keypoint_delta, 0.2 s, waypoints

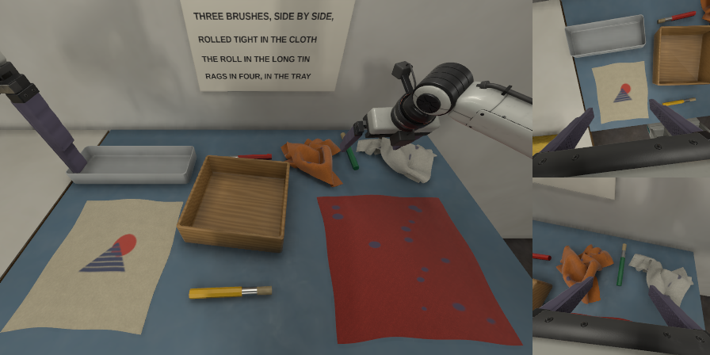R 272 406 480, 0 86 51, 100 -2 4, 128. L -356 251 257, 0 100 0, 100 0 0, 128. Base. Head 0 48. Camera 522, 0 74 67, 100 0 0

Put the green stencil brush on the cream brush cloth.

R501500500500500499500499499 L500500500 B500500500
